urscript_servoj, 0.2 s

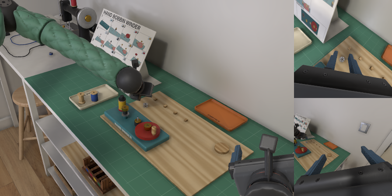R joints 13 56 20 138 -114 60 -10, 627 -396 300, 89 42 -17, 45 -79 43, 110. L joints 110 38 -118 113 -129 82 110, 836 187 76, 65 34 -68, 46 -89 0, 34. Torso joints 500. Camera 129 -547 716, 59 60 -54, 71 -70 1
servoj([0.2303, 0.9700, 0.3556, 2.4103, -1.9882, 1.0456, -0.1743]) # right
rq_move(0) # right
servoj([1.9171, 0.6607, -2.0515, 1.9732, -2.2429, 1.4315, 1.9126]) # left
rq_move(177) # left
set_torso([0.500])

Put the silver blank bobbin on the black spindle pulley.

servoj([0.2308, 0.9700, 0.3559, 2.4113, -1.9878, 1.0457, -0.1740]) # right
servoj([1.8841, 0.6196, -2.0519, 1.9253, -2.2164, 1.4911, 1.9978]) # left
